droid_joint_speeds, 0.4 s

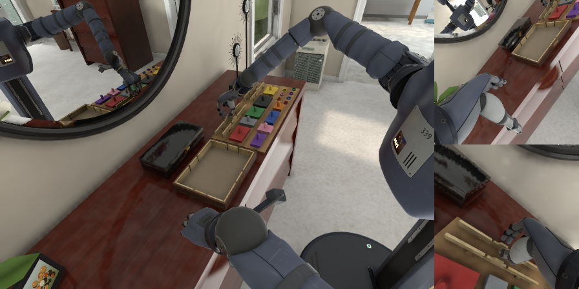R joints -63 130 24 84 70 -25 72, 622 -453 827, 1 0 -100, 95 -31 1, 17, tips 15 31 124, 24 63 126, 6 63 126, -10 40 66, -21 39 59. L joints 101 63 -100 109 -90 51 -173, 539 225 951, 0 0 -100, -77 64 0, 96, tips 15 12 123, 21 -106 124, 4 -106 125, -13 -107 122, -28 -104 102. Torso joints 628. Base. Camera 443 475 1461, 19 -73 -65, -98 -18 -9

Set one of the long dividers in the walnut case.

[-0.02, 0.00, 0.00, -0.01, -0.02, 0.01, 0.02, 0.85, 0.000, 0.006, 0.000, 0.000, -0.007, 0.002, 0.000, -0.006, 0.000, 0.000, 0.000, 0.000, 0.000, 0.000, 0.000, 0.00, 0.00, 0.00, 0.00, 0.00, 0.00, 0.00, 0.00, 0.000, 0.000, 0.000, 0.000, 0.000, 0.000, 0.000, 0.000, 0.000, 0.000, 0.000, 0.000, 0.000, 0.000, 0.000, 0.000, 0.000, 0.000, 0.000]
